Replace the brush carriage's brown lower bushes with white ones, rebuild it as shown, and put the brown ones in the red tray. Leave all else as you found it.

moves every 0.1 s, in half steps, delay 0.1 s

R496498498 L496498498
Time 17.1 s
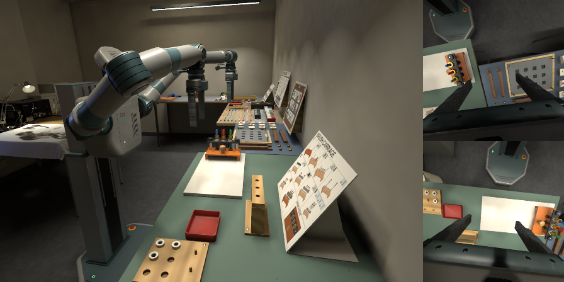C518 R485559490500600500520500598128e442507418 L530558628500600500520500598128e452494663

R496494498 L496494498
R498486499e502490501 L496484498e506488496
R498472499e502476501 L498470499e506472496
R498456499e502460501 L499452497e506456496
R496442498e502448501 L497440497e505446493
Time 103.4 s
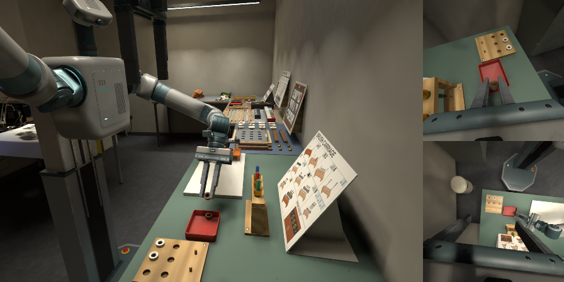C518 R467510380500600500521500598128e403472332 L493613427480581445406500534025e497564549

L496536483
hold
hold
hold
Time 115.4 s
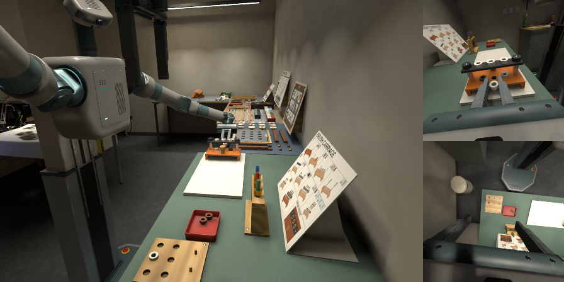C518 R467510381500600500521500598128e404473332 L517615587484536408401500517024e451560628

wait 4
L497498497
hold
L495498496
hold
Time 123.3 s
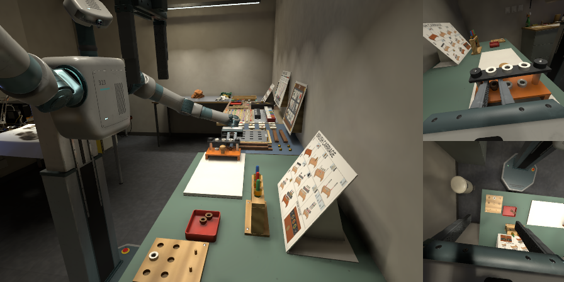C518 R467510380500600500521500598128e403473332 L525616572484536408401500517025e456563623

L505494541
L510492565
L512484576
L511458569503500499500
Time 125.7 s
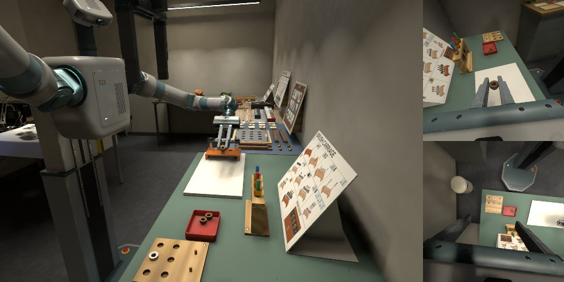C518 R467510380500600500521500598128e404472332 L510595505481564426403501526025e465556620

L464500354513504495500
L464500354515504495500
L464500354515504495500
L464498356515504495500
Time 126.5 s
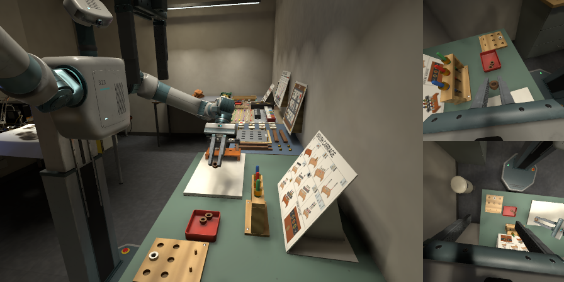C518 R467510380500600500521500598128e403472332 L501596461480575437405500531025e489563583

L467534364512504496500
L469558375510502496500
L472580389
L476592410503500497500
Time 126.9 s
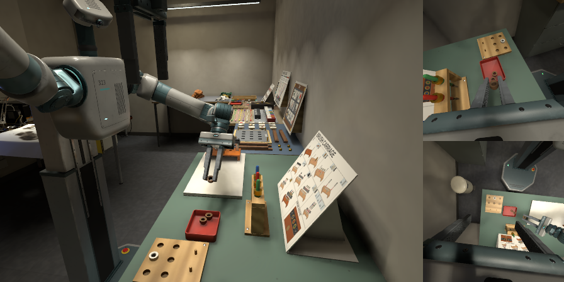C518 R467511380500600500521500598128e403472332 L496601439480580443406499533025e496564560

L483594430
L487580452
L491560468
L493536484e492514482
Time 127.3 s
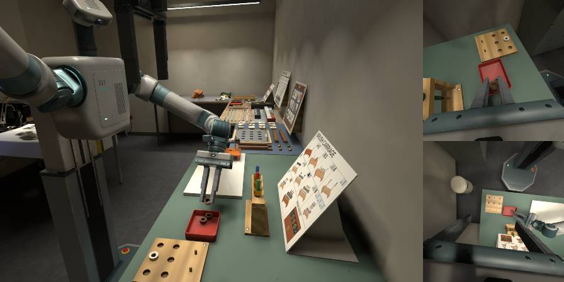C518 R467510380500600500521500598128e403472332 L493616425480581445406499533025e493571547

hold
hold
hold
hold
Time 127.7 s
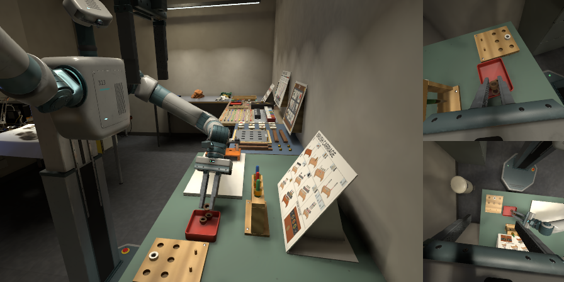C518 R467510380500600500521500598128e403472332 L492620424481581445406500533025e492573545

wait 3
L500498504
hold
hold
L498498504
hold
hold
L495502481
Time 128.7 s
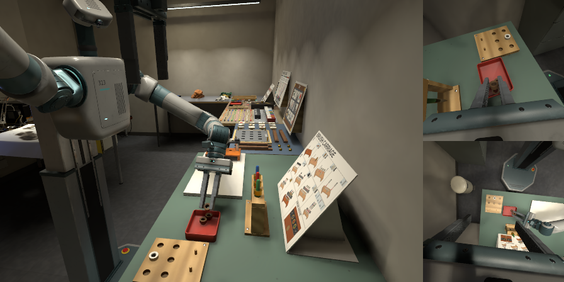C518 R467510380500600500521500598128e403473332 L493620424480581444406500533025e492573545

L489504457
L485510431
L484516422
L486528434
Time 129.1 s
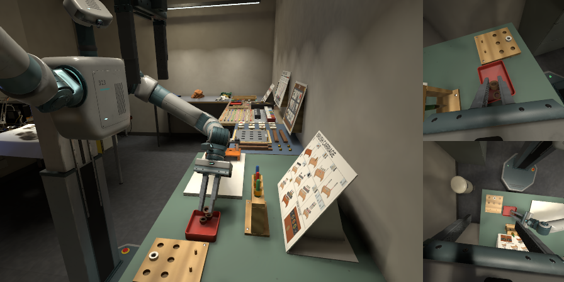C518 R467510380500600500521500598128e403473332 L492621419480581445406500533025e492574540

L490540455
L494546478
L497542492
L498528499
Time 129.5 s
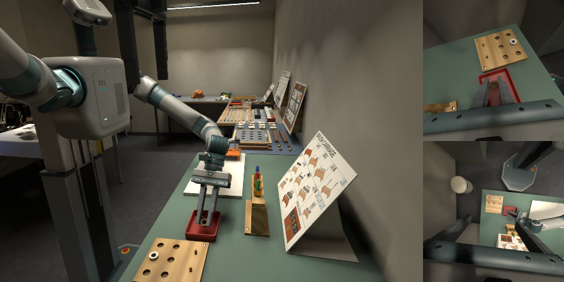C518 R467511380500600500521500598128e404472332 L490626410480581445406500533025e489576531

hold
hold
hold
hold
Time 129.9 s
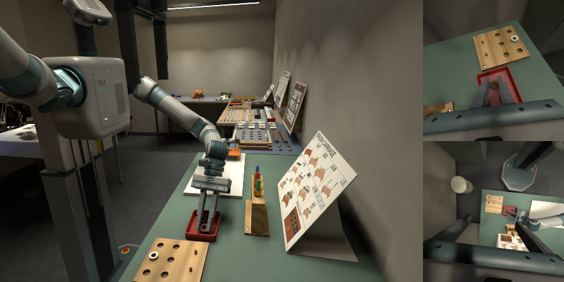C518 R467510380500600500521500598128e404472332 L490630409480581444406500533025e488578531

hold
L498498504500500500510
L499498502500500500503
hold
hold
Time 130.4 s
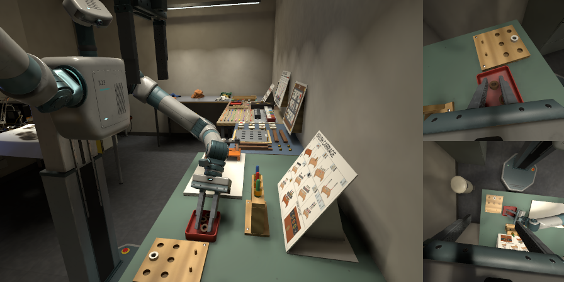C518 R467510380500600500521500598128e403472332 L490630409480581445406500533028e488578531

hold
hold
L500478506e510486502
L499456508500500500508e517476505
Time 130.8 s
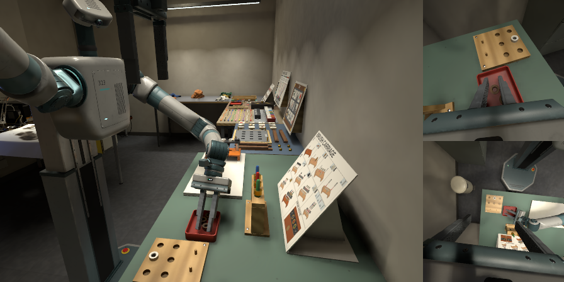C518 R467510380500600500521500598128e404472332 L490630409480581445406500533028e488578530

L495434507497500501500e520470508
L487426501495502502500
L477438493490504504500
L464458481487504505500
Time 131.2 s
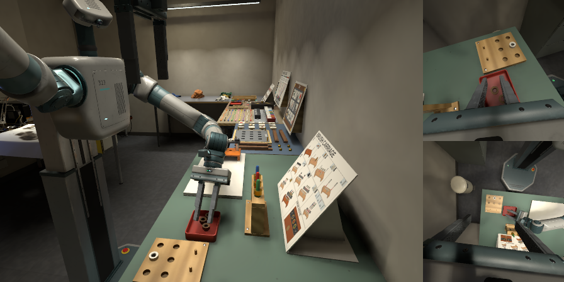C518 R467510380500600500521500598128e404472332 L490622410480580444406500533036e491574532

L447476466481506510500
L430488450473508513500
L416496440468510515500
L410502435463512517500
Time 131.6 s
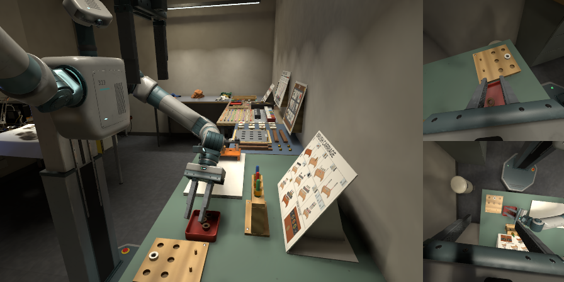C518 R467510380500600500521500598128e403472332 L481617404474572436407499537036e489577531

L410506435460512518500
L412510436458514519500
L415512439458512518500
L422514447461512516500
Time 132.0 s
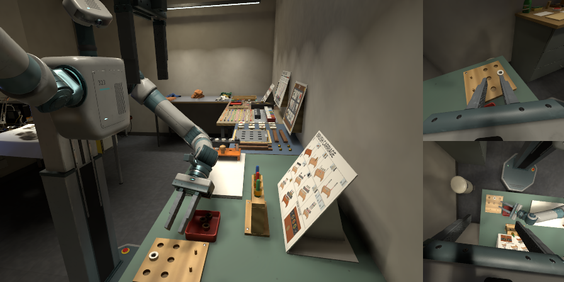C518 R467510380500600500521500598128e404472332 L468619393462555425410498544036e479588528

L437512457468508515500
L454510470476506512500
L473504482484504507500e471520486
hold
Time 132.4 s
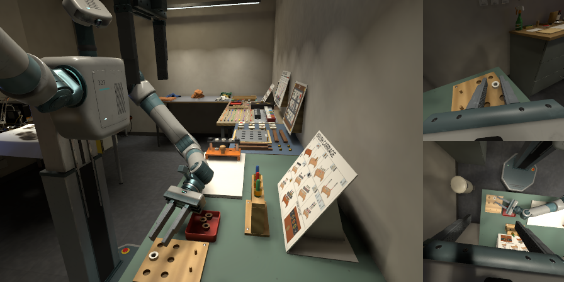C518 R467510380500600500521500598128e404472332 L458621386455538419413499549036e469597523

hold
L496498500
hold
hold
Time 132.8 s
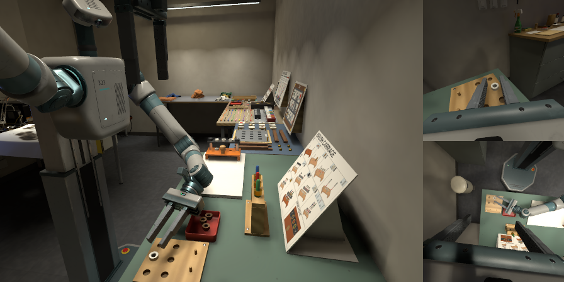C518 R467510380500600500521500598128e404472332 L457621385454536419413500549036e467598523

hold
L493508495
L488518487
L486528481
L486532481
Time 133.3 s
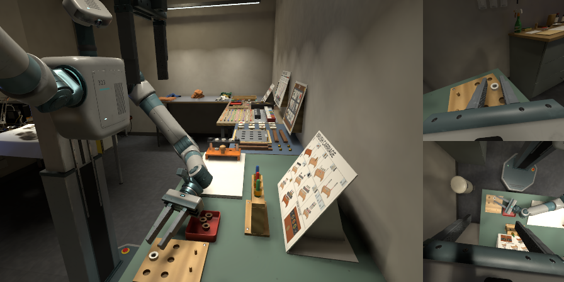C518 R467510380500600500521500598128e404472332 L456622384454536419413500549036e466599522

L491530485
L493524491
L495516496
hold
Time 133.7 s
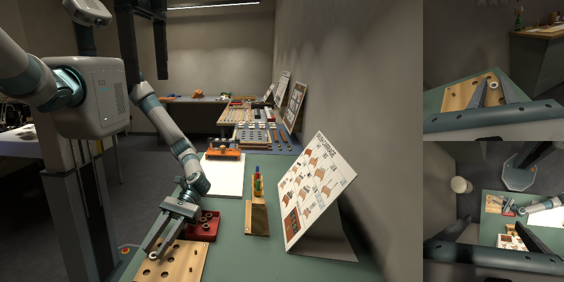C518 R467510380500600500521500598128e404472332 L455627381454536419413500549036e464600518

hold
hold
L499498502500500500464
hold
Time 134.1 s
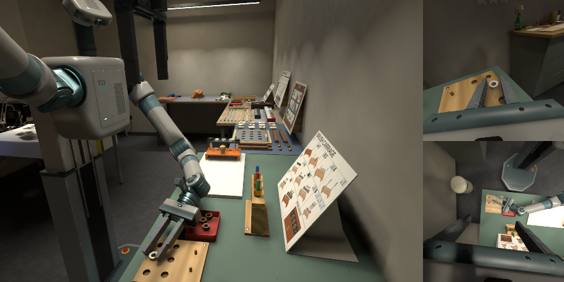C518 R467510380500600500521500598128e404472332 L455629381454536419413500549036e463600518

hold
hold
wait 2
L498476504
L500452506
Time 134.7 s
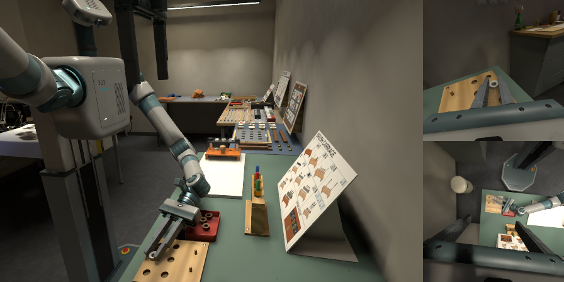C518 R467510380500600500521500598128e404472332 L455629381454536419413500549024e463600518

L506428522
L513414542
L524412573500500500500e552474569
L531414599
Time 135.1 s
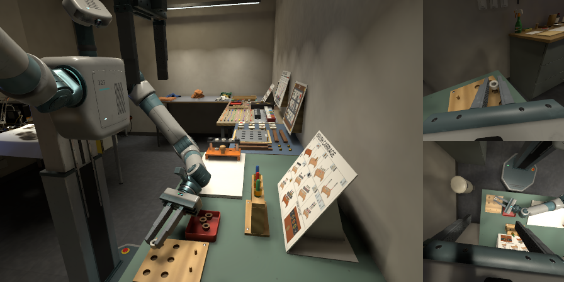C518 R467511380500600500521500598128e404472332 L456618384455536419413500549024e467598521

L537418616503502499500
L538422624
L539424626503502499500
L540430629
